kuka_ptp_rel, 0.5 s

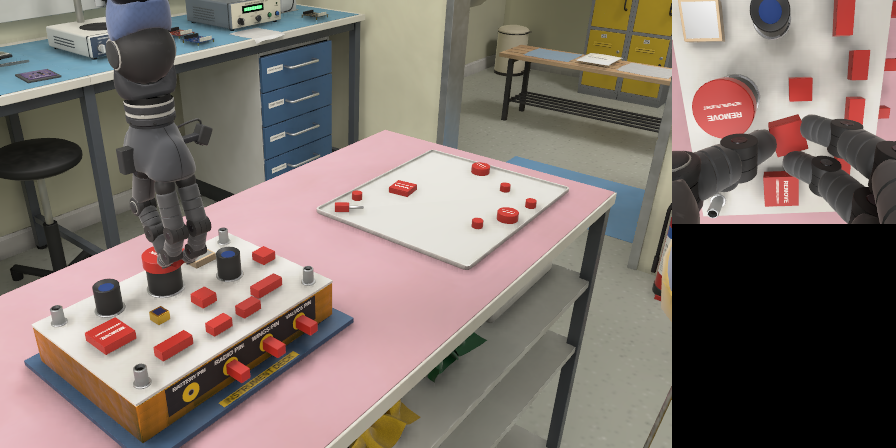R joints 93 6 -110 85 -71 6 -3, 763 123 172, -2 1 -100, -99 13 2, 11, tips 0 -17 175, 15 21 178, -15 10 176. Torso joints 907. Base. Camera 108 608 616, 54 -70 -46, -79 -61 0

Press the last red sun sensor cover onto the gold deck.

PTP_REL {A1 -2.54, A2 -3.73, A3 -2.40, A4 -4.09, A5 2.67, A6 -0.69, A7 -2.22}
GRIP(0.0)
SET_index({index_x 0.0, index_y -1.0, index_z -0.1})
SET_torso({t1 -3.3})
SET_base({forward 0.0, left 0.0, turn_left -0.05})
